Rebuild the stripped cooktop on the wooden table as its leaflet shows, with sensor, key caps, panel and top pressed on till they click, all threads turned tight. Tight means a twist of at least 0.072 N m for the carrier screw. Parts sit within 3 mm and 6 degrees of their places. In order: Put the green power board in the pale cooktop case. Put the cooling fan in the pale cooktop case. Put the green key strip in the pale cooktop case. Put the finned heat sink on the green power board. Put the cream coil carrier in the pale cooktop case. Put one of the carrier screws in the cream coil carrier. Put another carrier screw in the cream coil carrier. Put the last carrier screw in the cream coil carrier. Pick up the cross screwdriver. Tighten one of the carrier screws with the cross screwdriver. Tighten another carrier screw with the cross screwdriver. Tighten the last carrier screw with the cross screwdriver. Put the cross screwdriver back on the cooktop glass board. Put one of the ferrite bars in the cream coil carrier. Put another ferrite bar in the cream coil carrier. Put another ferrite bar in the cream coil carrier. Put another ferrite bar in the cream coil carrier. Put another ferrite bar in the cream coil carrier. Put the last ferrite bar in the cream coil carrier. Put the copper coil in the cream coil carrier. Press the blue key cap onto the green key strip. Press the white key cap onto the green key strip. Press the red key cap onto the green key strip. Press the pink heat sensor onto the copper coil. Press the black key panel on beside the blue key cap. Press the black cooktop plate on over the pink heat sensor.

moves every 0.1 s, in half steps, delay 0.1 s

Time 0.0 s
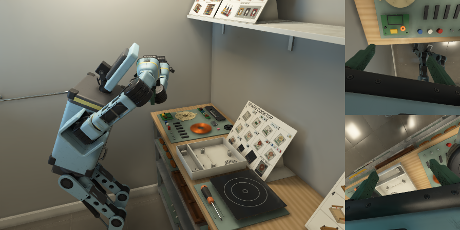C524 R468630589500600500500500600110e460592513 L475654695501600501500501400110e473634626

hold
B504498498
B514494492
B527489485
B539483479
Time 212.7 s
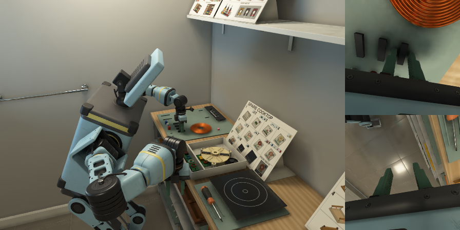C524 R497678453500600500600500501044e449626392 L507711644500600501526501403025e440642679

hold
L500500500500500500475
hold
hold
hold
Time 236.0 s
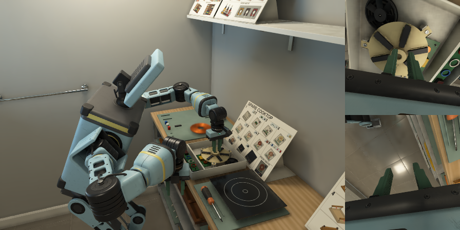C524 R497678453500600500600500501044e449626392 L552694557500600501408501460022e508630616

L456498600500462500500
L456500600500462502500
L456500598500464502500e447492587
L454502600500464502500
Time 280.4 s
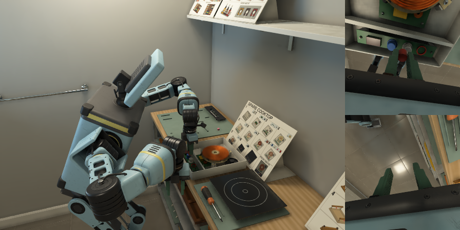C524 R497678453500600500600500501044e449626392 L517692543499600501529501404018e507623618

L512530465
L507522486
hold
hold
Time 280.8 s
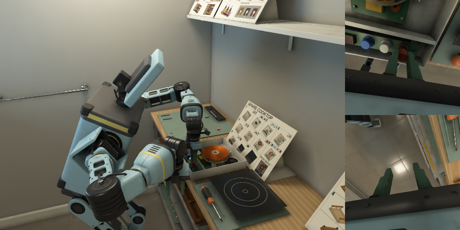C524 R497678453500600500600500501044e449626392 L520696533500600501529501404018e509627608

hold
L500512502
L500522502e500502498
L500518502e500498494
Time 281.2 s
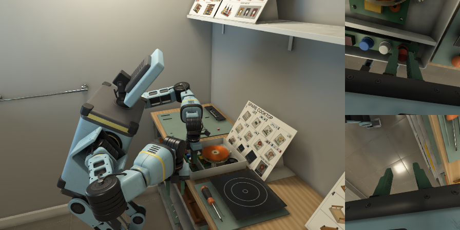C524 R497678453500600500600500501044e449626392 L520698533500600501528501404018e509627608

Le500498498
hold
L500496500500500498500
L500500500
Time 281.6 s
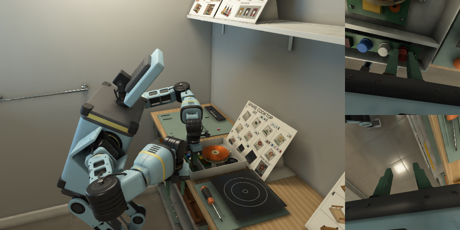C524 R497678453500600500600500501044e449626392 L520699534500600501528501404018e509627608

hold
L500506500
L500510500
L500512500
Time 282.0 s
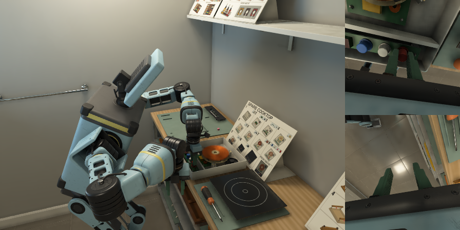C524 R497678453500600500600500501044e449626392 L520700534501600501528501404018e509627607

L500512500
L500512500
L500518500
hold
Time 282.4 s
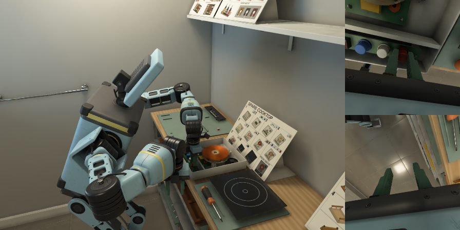C524 R497678453500600500600500501044e449626392 L520701533501600501529501404018e510628607

hold
L500510500
L500504500
L500498500
L500494500
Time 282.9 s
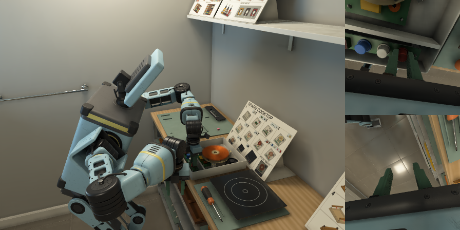C524 R497678453500600500600500501044e449626392 L520701533500600501529501404018e510628607

hold
hold
hold
L500504500
L500508500
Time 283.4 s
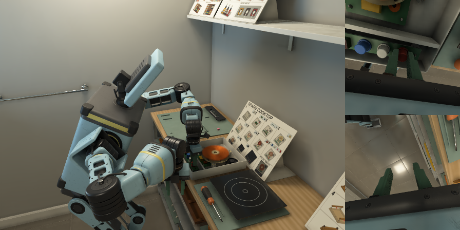C524 R497678453500600500600500501044e449626392 L520701533501600501528501404018e510628607

hold
hold
L500502500500500500510
hold
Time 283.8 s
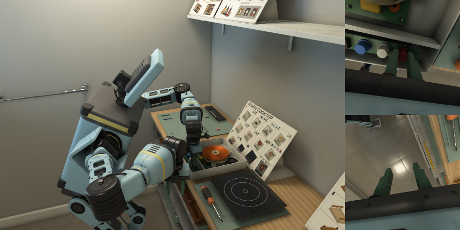C524 R497678453500600500600500501044e449626392 L520701533501600501529501404018e510628607

hold
hold
L502486502
L502462504
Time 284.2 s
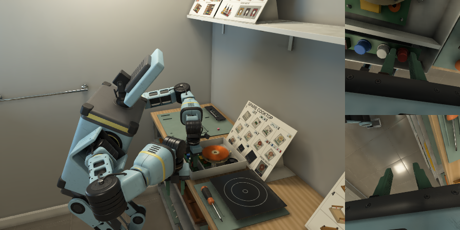C524 R497678453500600500600500501044e449626392 L520701534500600501528501404028e510628607

L511456525
L529470560
L541488585
L543496595e478496575
